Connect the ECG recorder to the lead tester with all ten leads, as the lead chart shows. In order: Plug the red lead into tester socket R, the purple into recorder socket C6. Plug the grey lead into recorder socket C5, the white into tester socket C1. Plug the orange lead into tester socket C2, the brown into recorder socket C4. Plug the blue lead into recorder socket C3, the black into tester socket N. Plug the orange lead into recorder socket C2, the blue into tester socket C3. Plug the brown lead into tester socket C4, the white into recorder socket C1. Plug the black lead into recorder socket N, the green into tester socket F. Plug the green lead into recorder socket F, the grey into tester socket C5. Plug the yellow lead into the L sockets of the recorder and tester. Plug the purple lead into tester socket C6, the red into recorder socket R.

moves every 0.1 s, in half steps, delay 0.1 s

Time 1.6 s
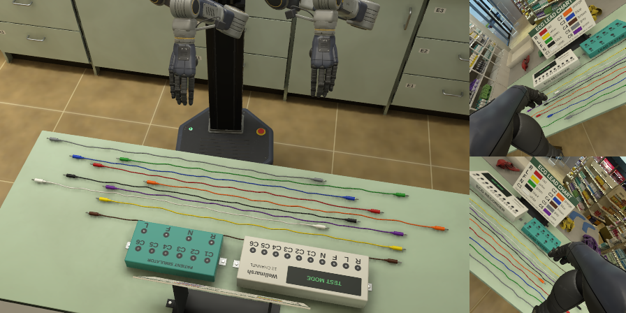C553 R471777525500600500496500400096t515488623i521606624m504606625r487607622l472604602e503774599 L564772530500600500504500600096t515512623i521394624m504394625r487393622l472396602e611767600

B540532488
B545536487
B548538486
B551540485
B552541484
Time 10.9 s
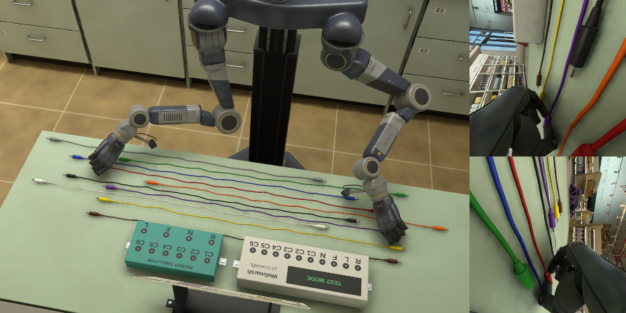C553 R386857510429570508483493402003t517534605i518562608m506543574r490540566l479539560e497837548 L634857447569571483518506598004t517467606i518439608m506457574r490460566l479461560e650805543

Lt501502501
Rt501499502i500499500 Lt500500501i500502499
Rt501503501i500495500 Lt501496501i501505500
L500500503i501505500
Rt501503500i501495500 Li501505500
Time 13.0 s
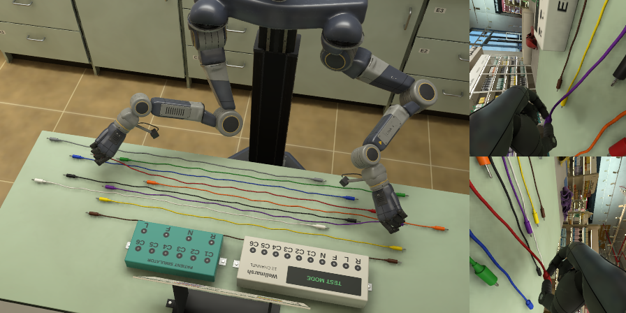C553 R390843510430571508483494402001t518535606i518557608m507544563r490542556l478542551e498833542 L630843447569570483518506598001t517465606i518442608m506456563r490458556l478458551e652799541

R501436440499498479500i502490494e468432406 L446444516508504529500t501491495
R505430435497496475500i502491495e466422407 L431446520511504531500
R513430432495496473500e469420420 L423452521511504531500t501489494i502511493
R519434431494496472500i502491494e475420435 L418458520509504530500t502487493i503513492e493490467
R529438431492496471500e482424448 L414464519509504527500t502485491i503515490e487492462
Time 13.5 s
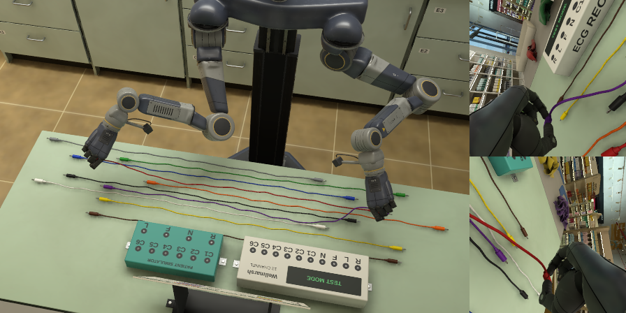C553 R392828494444583504485495401001t517535606i519557608m506545563r490543556l478542551e490816521 L615831452548587487520503598001t517465606i518442608m506456563r490457556l478458551e652795537

R539442431492494468500e489428459 L412470517509504527500t502487493i503513492m500499499e482498458
R550452433492494468500e496434466 L412474515509504527500t501492496i502509495e478504457
R559458435490494467500e505442474 L412476512509504527500e473506453
R568466439489492466500e512450481 L410478508509504527500e472508452
R575474444488492467500e520458488 L409482505508504529500e468510454
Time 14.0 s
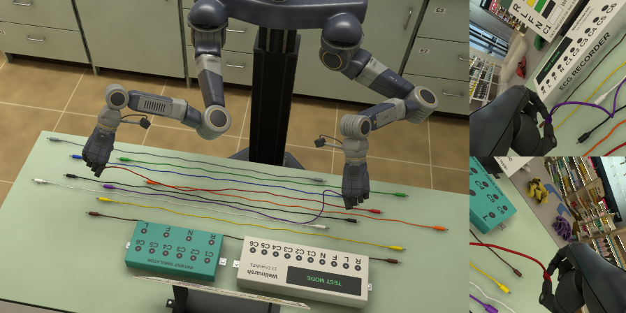C553 R405814474471596496487492401001t517535606i519558608m506545563r490543556l478542551e488797510 L590823456523597494523501597001t517465606i519442608m506455562r490457556l478458551e647795526

R581484449488492467500e528466494 L410484501509504530500e463512456
R584492454489492466500e531474496 L408486497509504530500e461514456
R588498460490490467500t500509495e533478500 L408488491509504530500e459514458
R590504464493490467500e536484503 L412492486510504533500t501491495e457518464
R592510468496490466500e535488504 L416494480510504533500e458522472
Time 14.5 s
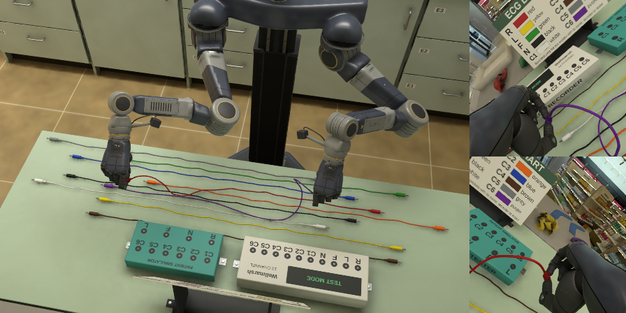C553 R428810459503599485492485401001t516535606i519558608m506545563r490543556l478542551e496788508 L564820455496600502527499596001t517465606i519443608m506455562r490457556l478458551e637798514

R594516472498490468500e535490507 L421496474510504533500t501490494i501510494e459524475
R592520473499490466500e532492508 L429500467510504533500t501491495i501509495e461524479
R590526477502492466500e528494507 L436504462508504535500t501489494i502511494e461524485
R585528476504492465500e521496506 L442506457508504535500t502487492i503512492
R581532475506492464500e515496504 L452510454510504533500t502485491i503514491
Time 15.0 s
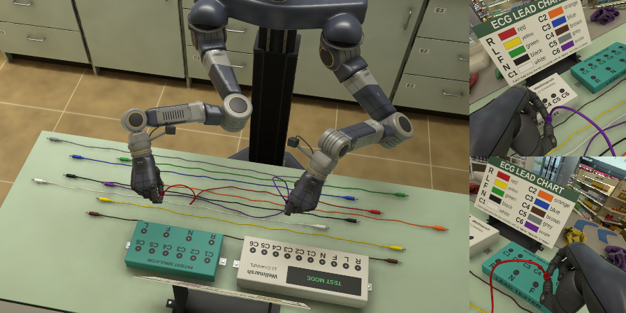C553 R455815451535593485496485401001t516535606i519558608m506545563r490543556l478542551e505786510 L542819447466593513531498595001t517465606i518443608m506455562r490457556l478458551e626803508

R574536474506492464500e504498501 L460514451508504532500t502483489i503516489
R567538474507492465500e496502499 L467518446507504533500t503481488i504518488
R554542471507494465500t500509495i502490494e481508495 L473522443507504533500
R542546467506494467500e471508492 L478528444509504530500i503518487
R528544464506496477500t501511494i502488492 L484530449505502519500
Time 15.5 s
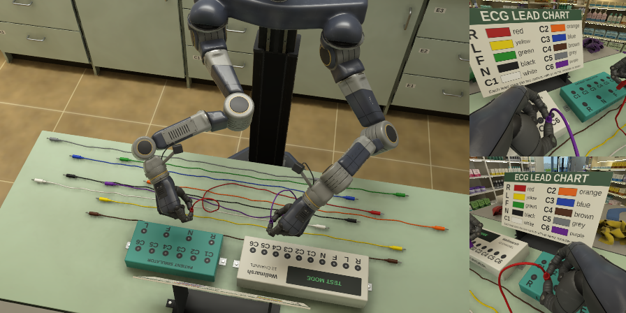C553 R475825443564576494499493400001t515535606i519558608m506545563r490543556l478542551e506786510 L530823433440577523536500593001t517464606i519443608m506455562r490457556l478458551e616809505

R514542463505500491500t502513493i502486491 L488530457501500508500
R503532467t502515492i502484490 L493526467
R497524475t502517490i503483488 L496522476
R496514486500500500500t503517490i503482487 L498512486
Rt502513493i501486490 Lt502486492i503514491
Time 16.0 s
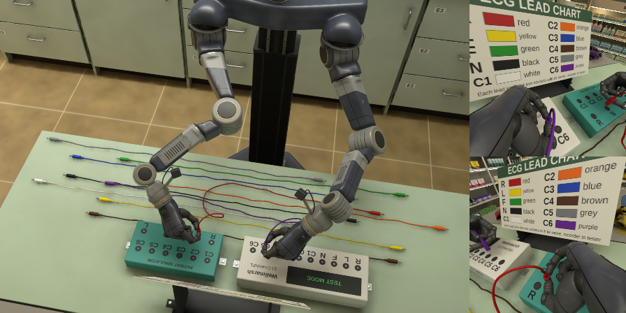C553 R480835433572569498501496400000t514536606i520557609m506545563r490543556l478542551e498789509 L527831422433570526537500593001t517465606i519443608m506455562r490457556l478458551e607809501

R499498502t502508496i501490493m500500499l500500499 Lt501490495i502510494m500500499r500500499l500500499
Lt501491495i502509495
Ri500491494
Rm500500501 Lm500500501l501500501
hold
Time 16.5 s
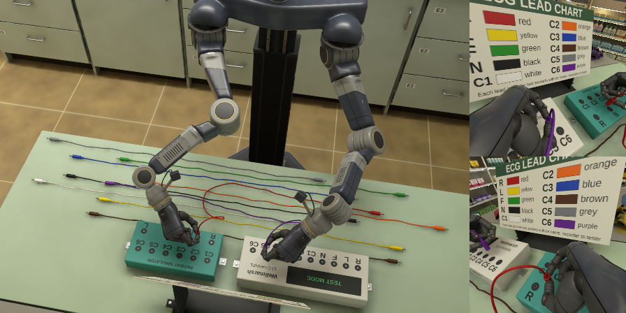C553 R479836432572569498501496400001t513535606i518557609m507545562r490543556l478542550e497789508 L527831421434570526537501593001t517465606i519443608m506455561r490457555l478458550e606809501

R506498502503500500500 L493500505
R524498501510500497500 L476500511497500498500
R541498499515500494500 L462502516497500495500
R540502501517500491500 L464506517497500495500
R530508501517500491500i502490493l500500501 L472510513498500496500
